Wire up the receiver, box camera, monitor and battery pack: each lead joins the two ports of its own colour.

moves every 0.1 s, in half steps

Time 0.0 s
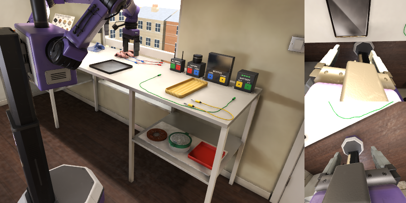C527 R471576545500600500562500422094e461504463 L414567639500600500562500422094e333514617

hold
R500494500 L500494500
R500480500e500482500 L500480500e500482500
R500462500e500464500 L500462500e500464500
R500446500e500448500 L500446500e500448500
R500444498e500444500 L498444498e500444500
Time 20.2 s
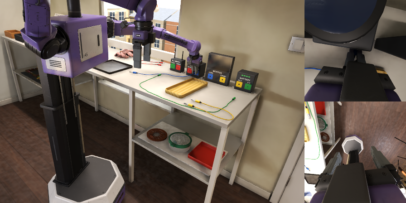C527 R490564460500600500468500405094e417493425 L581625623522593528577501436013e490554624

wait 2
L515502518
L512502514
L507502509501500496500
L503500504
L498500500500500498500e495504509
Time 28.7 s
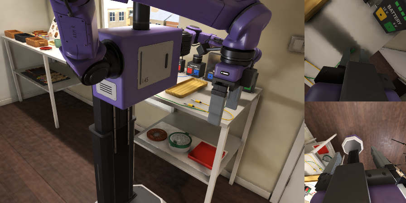C527 R544564362500600500436500423094e461493357 L627613540500593537600501498031e556549566

B513500500
B505500501
B500500506
B499500515
B500500526
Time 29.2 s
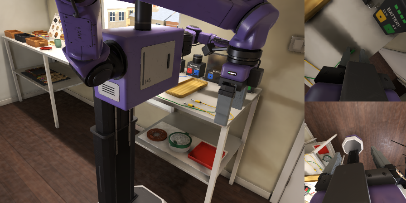C527 R548564364500600500439500421094e465493354 L626613544499593537600500501031e556549565

B500500536
R504500499 L502502502 B500500544
L498500502500498500500 B500500552
R499498504 B500500559
L496500503 B500500565
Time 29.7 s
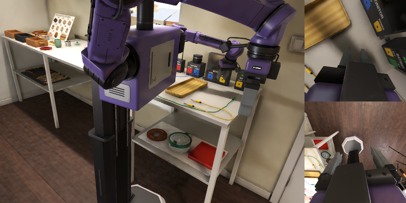C527 R565564378500600500455500411094e484493353 L607613570492593536598500521031e537549577

R500500502 B500500570
B500500575
B500500578
B500500580
L498498500 B500500581
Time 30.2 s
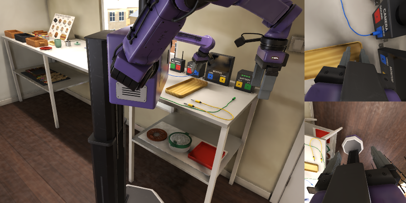C527 R585564406500600500482500402094e513493359 L570613602482593532588500548031e501549588

L498498500 B500500581
R500500500 B500500579
B500500576
B500500573
B500500568
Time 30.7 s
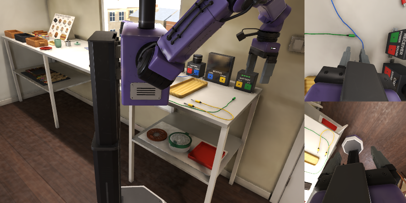C527 R596564438500600500511500401094e541493373 L525613621473593526570500571031e463549588

B500500562
B500500555
L502500498 B500500547
B500500538
B500500530
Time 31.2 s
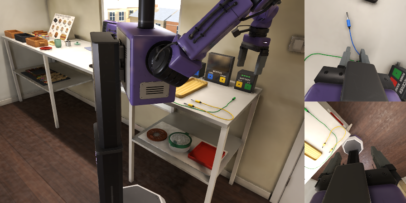C527 R597564460500600500529500404094e557493386 L495613627469593521556500583031e438549582

R501500496 L502498500 B500500521
L502498500 B500500511
L504498499
hold
R500500498
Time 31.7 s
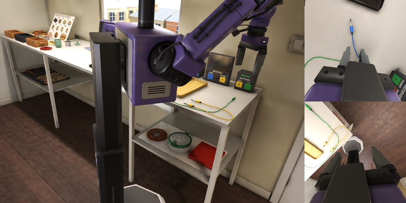C527 R598564463500600500532500405094e560493389 L491613627469593520554500584031e433549581

hold
hold
hold
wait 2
L492502501500498500500
L480508505500494500500
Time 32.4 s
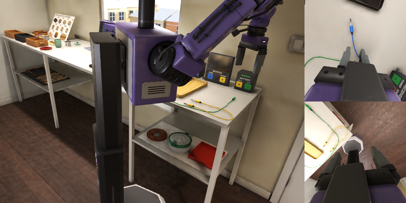C527 R597564462500600500532500405094e560493389 L491613627469593520554500584031e433549581

L461514512500488500500
L446520516500484500500
L438524519500484500500
L434528520500486500500
L444526518
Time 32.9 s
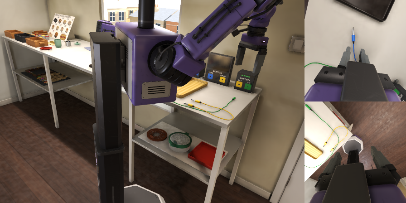C527 R597564463500600500532500405094e560493389 L480617630467593516545500589031e429549578

L455522513
L473518508
L484512504
hold
hold
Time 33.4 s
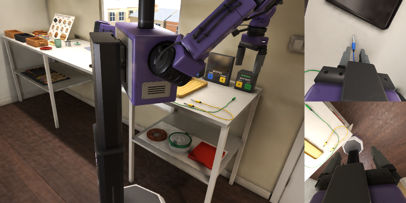C527 R597564463500600500532500405094e560493389 L474621632466593516544500590031e427550576

hold
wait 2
L500508500
L496516499502500502500
L492530499
L490540497503498504500
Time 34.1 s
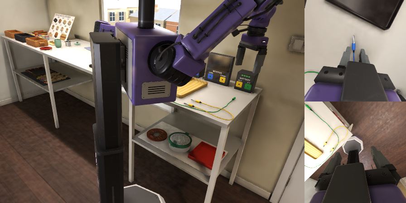C527 R597564463500600500532500405094e560493389 L474623632466593517544500590031e427550576

L490548497503498504500
L490548499
L492540499
L494528499500500502500
L498518498
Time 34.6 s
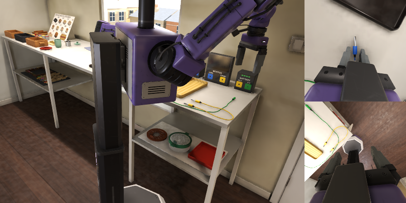C527 R597564463500600500532500405094e560493389 L472632632464592517543500590031e428550577

L500510500
hold
hold
hold
L500502500500500500470
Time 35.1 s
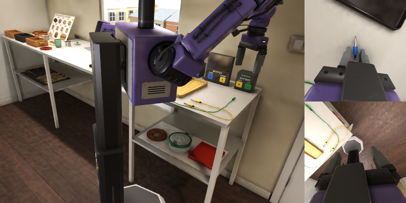C527 R597564462500600500532500405094e560493389 L472633632463591517543500590028e429550577

hold
hold
hold
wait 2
L500492500500502500500
L500480502500506500500
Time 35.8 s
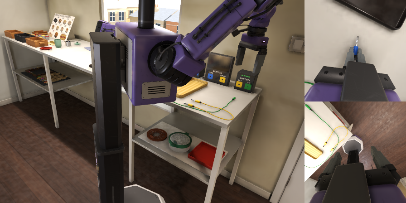C527 R597564463500600500532500405094e560493389 L472633632463591518543500590013e429550577

L504456501500512500500e481504483
L510434501500520498500e479500481
L528414498500528498500e481496483
L548400497500536500500e493492495
L572396498500544500500e507494507
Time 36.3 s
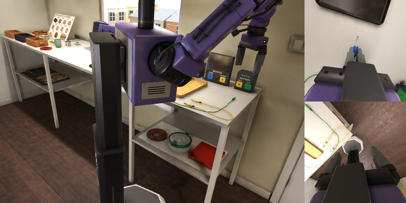C527 R597564462500600500532500405094e560493389 L477617632468592524559499581013e425550574

L592398497500550500500e519496519
L610410490500552500500e531496530
L619424483500554500500e544500538
L629448471500554500500
L636472462500554500500
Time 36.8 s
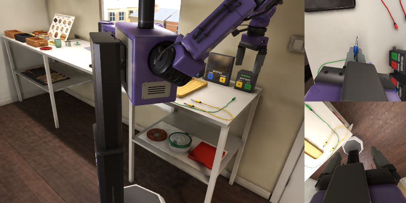C527 R597564462500600500532500405094e560493389 L500601629479592534585500553013e432549580

L641490453500554500500
L644500449498554500500
L644504447498554498500
L646506444498554498500
L643510443500554498500
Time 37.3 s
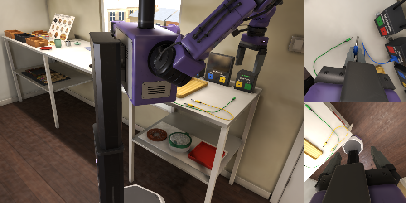C527 R597564463500600500532500405094e560493389 L530601618493592538599500517013e448549590

L643514441500554498500
L639522439500554498500
L636530438500554498500
L634540434498554498500
L632546432498554498500
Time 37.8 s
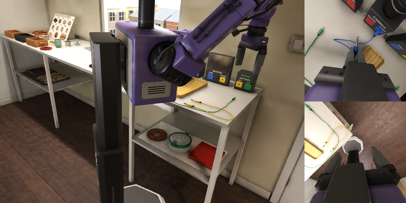C527 R597564463500600500532500405094e560493389 L559607605508592537598500478013e470549595

L629550431498554500500
L627554431500554500500
Re500500498 L624554433500552498500e600520490
L617554441500548498500e589524485
L599554457500540498500e576526483
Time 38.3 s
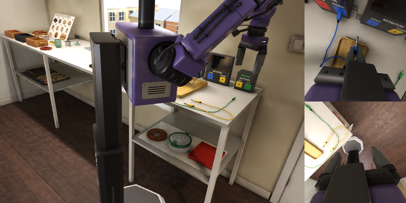C527 R598564462500600500532500405094e560493389 L585618591520593531583500444013e492551594

L579550476500530498500e560522483
L556544498500518498500e542520486
L538534513
L521522517
L510512515
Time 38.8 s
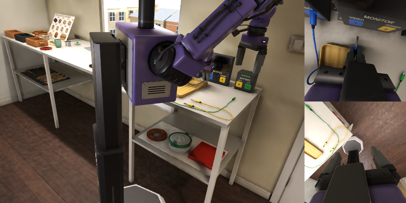C527 R597564463500600500532500405094e560493389 L595625591524593529577500436013e501555591

hold
L501500504500500500500
L500500502
hold
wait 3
L501498506
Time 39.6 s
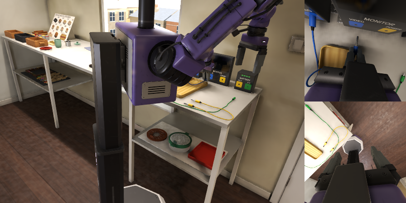C527 R597564463500600500532500405094e560493389 L596626592524593529577500436013e502555591

L504498512
L505496520502498498500
L507496523
L508496527
L508496527502500500500
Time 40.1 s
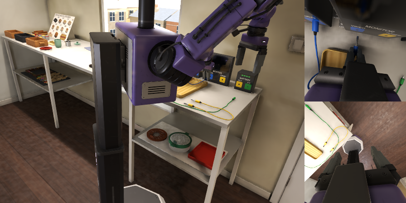C527 R597564463500600500532500405094e560493389 L597625596525592530577499436013e502555591

L510498525502500500500
L509498521
L510500515
L508500511
hold
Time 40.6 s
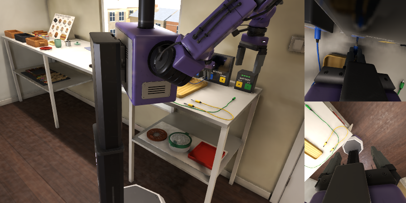C527 R597564463500600500532500405094e560493389 L599625600525592530577500436013e503555591

L503500504
hold
hold
hold
L503500504
L507500507
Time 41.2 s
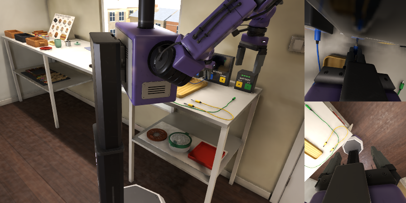C527 R597564462500600500532500405094e560493389 L599625601525592530577500436013e504555591

L512498512
L515498518
L517498522
L520498525502500498500
L522500527504500497500
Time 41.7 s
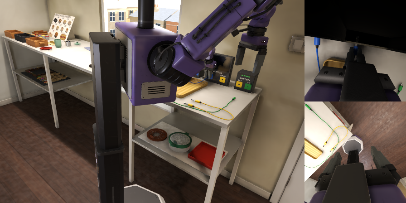C527 R597564462500600500532500405094e560493389 L601625603524592529577500436013e506555589

L522500529505500495500
L525500533e511508494
L525500531507498493500e505512495
Le506508497
L515500520
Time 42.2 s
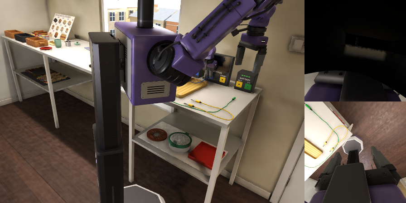C527 R597564462500600500532500405094e560492389 L603625605525592531577500437013e508557588

hold
hold
hold
L510500515503500495500
L505500507502500498500
L502498502
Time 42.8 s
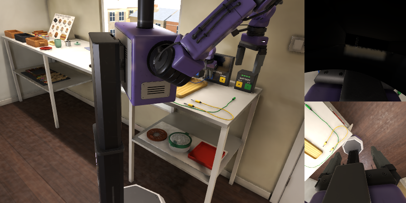C527 R597564462500600500532500405094e560493389 L603625605525592531577500437013e508556589

L497498496500500500500
hold
hold
hold
L497498496500500500518
hold
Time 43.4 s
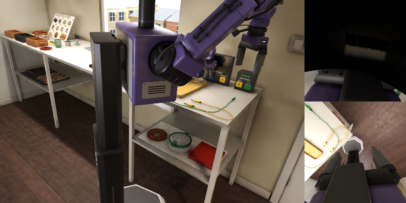C527 R598564463500600500532500405094e560493389 L603625605525592531577500437024e507556589

hold
hold
hold
L499492496500504500500
L497480492500510500500
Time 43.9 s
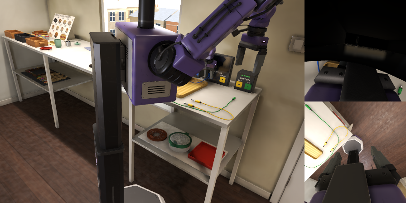C527 R597564463500600500532500405094e560493389 L603624605525592531577500436031e507556589

L491464483500520500500
L486454476500532500500
L485452464500548500500
L481456454498562500500
L482466444498572500500e448498516
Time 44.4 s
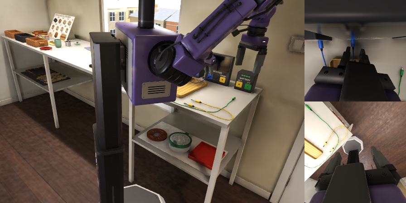C527 R597564463500600500532500405094e560493389 L600616599532592523558500419031e500553592

L479474438498578500500
L479482436500582500500
L479482436500584500500
L476482435500584500500
L474482435500582502500
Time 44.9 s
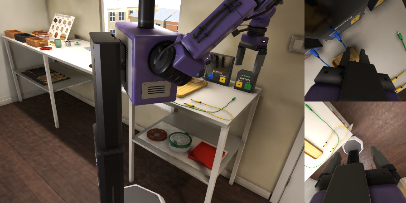C527 R597564463500600500532500405094e560493389 L596611586540592502504500400031e491552594

L474484435500582502500e482504503
L474486435500584500500
L472490435498584500500
L471490438500584500500
L471492438500582500500
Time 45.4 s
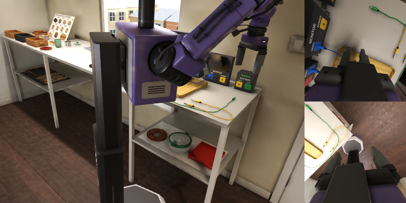C527 R597564463500600500532500405094e560493389 L590609573533592479447500415031e489553595

L471492438500584500500
L469494438500584502500e521510495
L469494440500584502500
L467496440500582502500
L467496442500582500500
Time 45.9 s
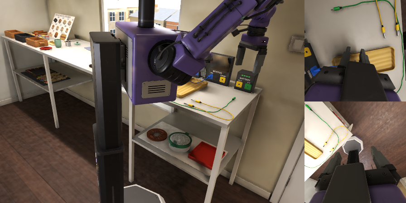C527 R597564463500600500532500405094e560492389 L584607560515592465408500460031e493554594

L467498442500582500500
L468500444500582500500
L468502444500582500500e541508488
L468504446500584500500e542512486
L468506446500584502500e546512483
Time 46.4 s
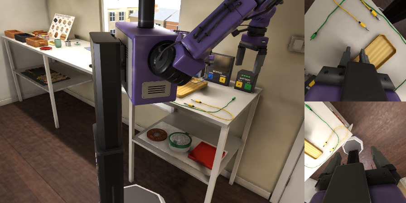C527 R597564462500600500532500405094e560493389 L577607548493593463402500519031e500555592

L468506446500582502500e548510481
L468506448500582502500
L468506448500582500500
L468508450500582500500
L470510450500582500500
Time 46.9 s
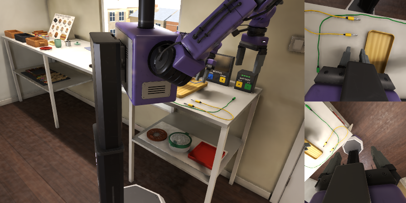C527 R597564463500600500532500405094e560493389 L570609537473593474430500571031e509556588

L471512452500582500500e545514473
L473514451500582500500
L473516451500582500500
L473518451500582500500
L475518451500582500500e542514468
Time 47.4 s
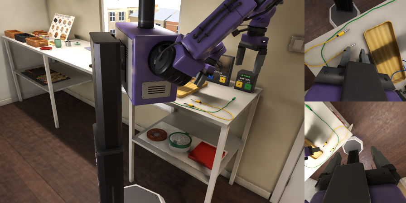C527 R597564463500600500532500405094e560493389 L564612527463593494483500598031e519558582

L475518451500582500500e540520466
L477518451500580500500e537524464
L477520451500574500500
L476522449500562500500
L476524447500548500500
